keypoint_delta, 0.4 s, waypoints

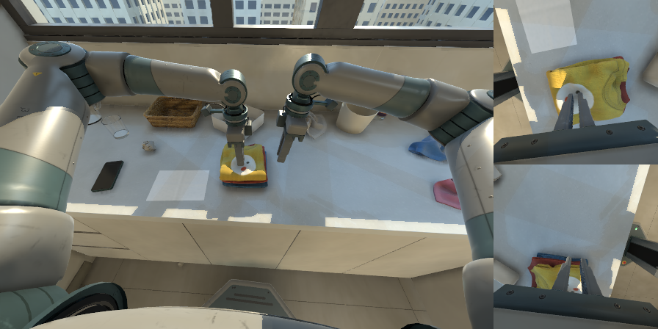R 118 396 401, -9 100 1, -9 0 -100, 22. L -22 435 415, 5 100 -1, 3 1 100, 12. Base. Head 6 47. Camera 524, 0 74 67, 100 0 0

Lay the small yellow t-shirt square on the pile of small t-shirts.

R500500500500500500500500500 L502500542500500500500500500 B500500500
